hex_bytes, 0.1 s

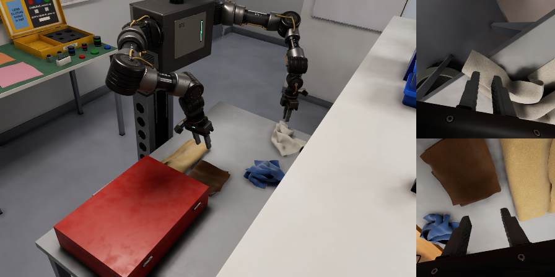R 35 799 1025, 26 96 7, -75 16 64, 47. L 467 888 1392, 0 100 -7, 16 -7 -98, 20. Base. Camera 941, 4 60 80, 100 -7 0

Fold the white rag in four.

80080080080080080093B8297D27DE78E7E487BC60800800800
